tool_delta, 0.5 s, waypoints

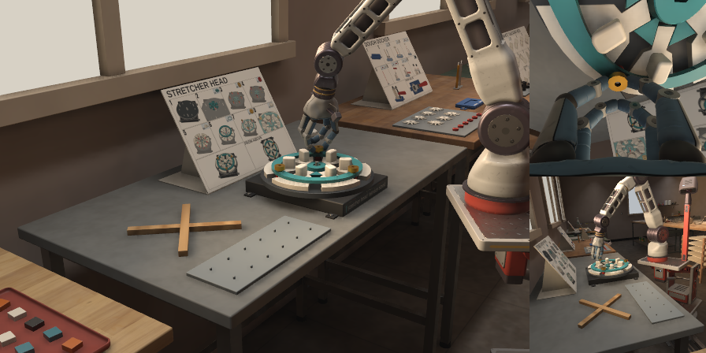R 134 490 1624, -12 97 21, -89 -1 -45, 20, tips 18 -18 146, 18 19 146, -18 5 141, -18 -5 141. Base. Camera 584, -1 34 94, 100 2 0

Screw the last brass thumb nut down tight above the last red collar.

R508488498530501618485t500528486i500463480m500478487r500522487 B500500500
